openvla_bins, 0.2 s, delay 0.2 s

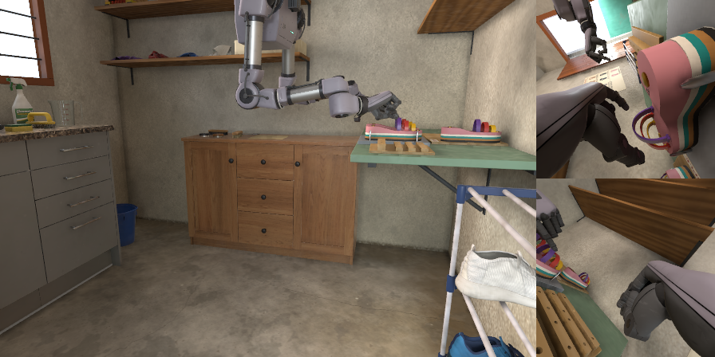R 448 -223 1235, 80 54 25, 54 -84 8, 0, tips 21 44 81, 20 47 125, 5 43 75, -11 40 67, -27 38 60. L 549 -272 1532, 90 37 -22, 27 -10 96, 51, tips 16 -1 125, 24 -89 126, 5 -43 74, -11 -40 66, -27 -38 59. Base. Camera 1049, 0 -98 -22

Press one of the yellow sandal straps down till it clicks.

128 128 128 128 128 128 0 128 128 128 128 128 128 128 128 128 128 128 128 128 128 128 126 122 134 122 107 145 127 128 128 128 128 128 128 128 128 128 128 128 128 128 128 128 128 128 128
